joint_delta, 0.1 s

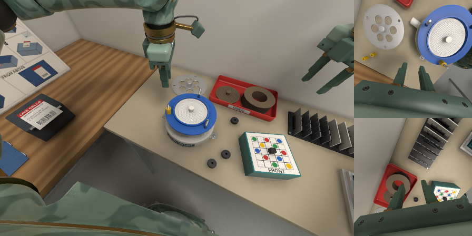R joints 130 42 -107 86 -108 110 63, 585 -257 167, 1 1 -100, -84 -54 -1, 42. L joints 125 38 -98 107 138 -106 22, 508 150 141, 2 -2 -100, -98 -18 -2, 30. Torso joints 188. Base. Head 17 56. Camera 205 22 407, 54 17 -83, 30 -95 0

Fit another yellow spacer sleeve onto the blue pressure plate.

R500500500499500500500500 L429491524398452481339500 B500500500
